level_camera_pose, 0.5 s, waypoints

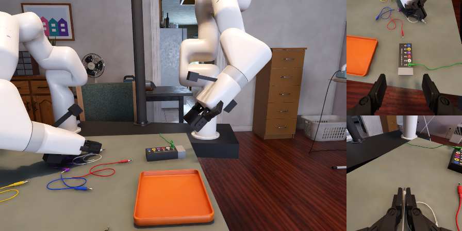R -246 250 640, 64 42 65, 71 0 -70, 7. L 58 168 630, -69 70 -15, -21 0 98, 66. Camera 1074, 0 24 97, 100 1 0
R439563410564542565571500430007 L515542407431570485479500598066

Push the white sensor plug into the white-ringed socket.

R439563410564542565571500430015
